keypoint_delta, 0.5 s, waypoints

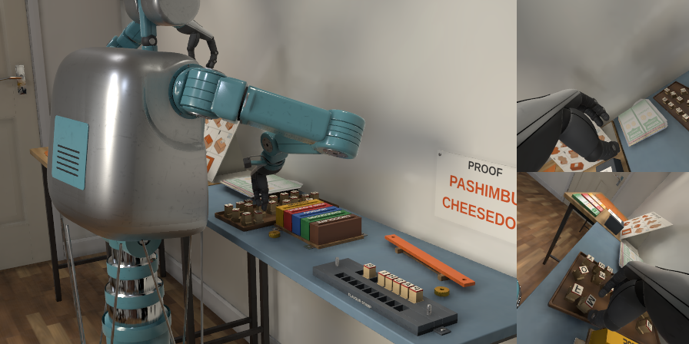R -5 524 1744, 0 100 -1, -31 1 95, 16, tips 15 25 124, 15 69 126, 6 44 74. L -172 160 2001, 0 100 0, -77 0 -64, 39, tips 15 -19 124, 24 -74 125, 6 -74 125. Base. Camera 589, -1 24 97, 100 3 0

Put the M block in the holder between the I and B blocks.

R493507504500499500500499500t500500500i500500499m500500499 L500500500503500503496500498t500500500i500501500m500500500 B500500500
